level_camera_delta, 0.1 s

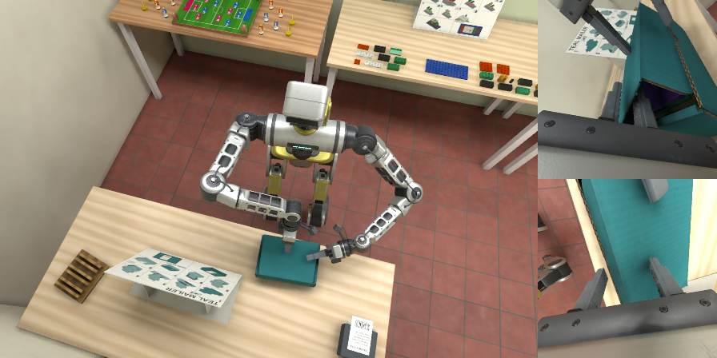R 47 1293 344, -5 96 -27, -16 -28 -95, 63. L 126 1301 286, -97 15 -21, 8 94 33, 18. Base. Camera 2188, -2 90 43, 100 2 0

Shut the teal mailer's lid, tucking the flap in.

R500503501501499500499 L535498493501498501499 B500500500
